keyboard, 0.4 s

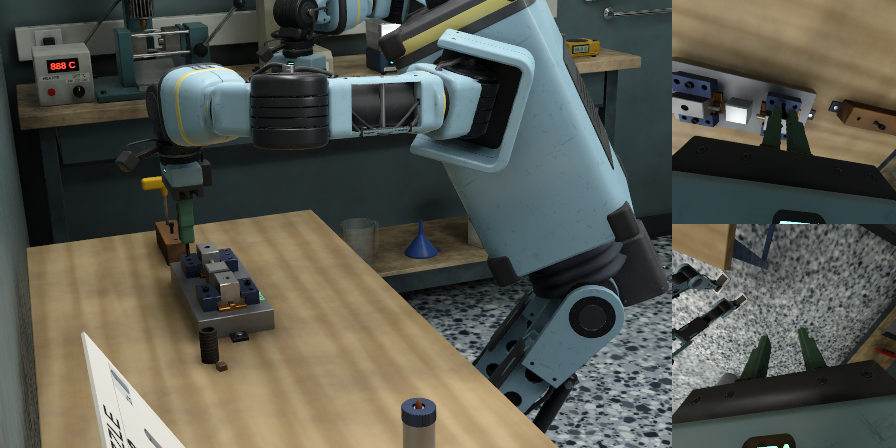R -89 422 1993, 0 100 1, -79 0 61, 39. L -253 491 1431, 0 100 0, -32 0 95, 9. Base. Camera 587, -1 32 95, 100 4 0

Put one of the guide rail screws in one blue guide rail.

L> f9 x9
